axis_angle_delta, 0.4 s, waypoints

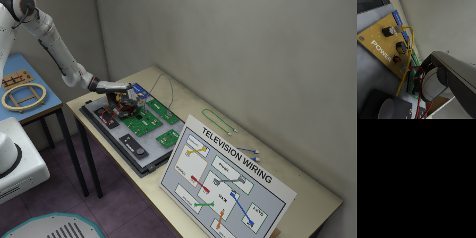R 606 88 44, 6 -65 -76, 97 -16 21, 0, tips 20 54 154, 26 77 158, 9 64 89, -14 61 79, -32 59 72. Base. Camera 105 -854 967, 47 58 -67, 78 -63 0

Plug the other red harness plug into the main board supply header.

position: 0.0 0.0 -0.1; gripper: 0.1; thumb: 0.5 0.3 0.0; index: 0.1 -0.5 -0.2; middle: 0.0 -0.2 0.8; ring: 0.0 -0.2 0.7; little: 0.1 -0.2 0.6
base: 0.0 0.0 0.0
